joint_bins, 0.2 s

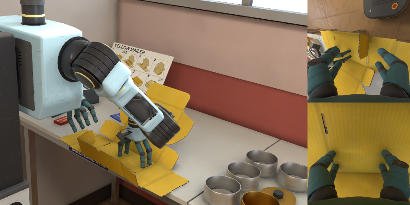R joints 39 22 -68 89 44 -87 -31, 416 -62 795, 0 0 -100, 1 100 0, 103, tips 18 -60 131, 19 59 131, -19 59 131, -19 -59 131. L joints 15 65 -45 126 76 -57 -49, 340 133 890, 4 -56 -83, 6 83 -56, 85, tips 19 51 131, 19 -50 131, -19 -50 131, -19 50 131. Torso joints 759. Base. Camera -592 -978 1520, 72 60 -35, 65 -76 6

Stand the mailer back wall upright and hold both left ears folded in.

128 128 128 128 128 128 128 202 129 125 127 128 129 128 128 128 128 128 130 129 158 99 113 114 103 76 151 196 128 128 128 128 128 128 128 128 128 128 128 128 128 128 128 128
